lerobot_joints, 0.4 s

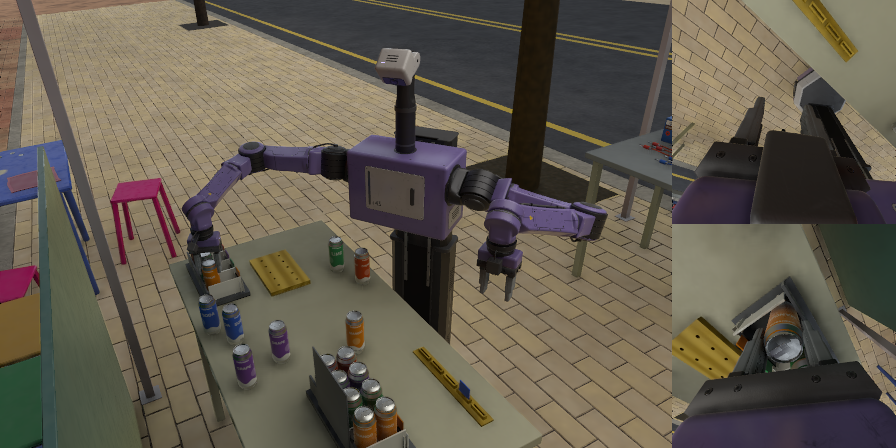R joints 101 77 72 92 61 100 -51, 493 -471 118, 1 0 -100, 57 -82 1, 48. L joints 146 100 52 129 -30 -142 84, 350 391 227, 0 0 -100, -6 -100 0, 53. Torso joints 738. Base. Camera 1459 656 1057, -73 -48 -49, -52 85 -6
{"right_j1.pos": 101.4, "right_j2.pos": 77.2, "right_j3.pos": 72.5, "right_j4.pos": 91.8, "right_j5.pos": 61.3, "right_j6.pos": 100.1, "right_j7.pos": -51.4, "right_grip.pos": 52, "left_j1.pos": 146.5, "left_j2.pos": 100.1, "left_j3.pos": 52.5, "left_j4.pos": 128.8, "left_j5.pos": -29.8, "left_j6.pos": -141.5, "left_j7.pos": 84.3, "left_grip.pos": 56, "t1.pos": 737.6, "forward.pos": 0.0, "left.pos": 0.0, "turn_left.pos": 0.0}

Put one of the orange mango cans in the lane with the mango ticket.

{"right_j1.pos": 101.3, "right_j2.pos": 77.2, "right_j3.pos": 72.4, "right_j4.pos": 91.7, "right_j5.pos": 61.4, "right_j6.pos": 99.9, "right_j7.pos": -51.3, "right_grip.pos": 67, "left_j1.pos": 146.5, "left_j2.pos": 100.0, "left_j3.pos": 52.5, "left_j4.pos": 128.8, "left_j5.pos": -29.8, "left_j6.pos": -141.6, "left_j7.pos": 84.4, "left_grip.pos": 56, "t1.pos": 737.5, "forward.pos": 0.1, "left.pos": 0.0, "turn_left.pos": 0.0}
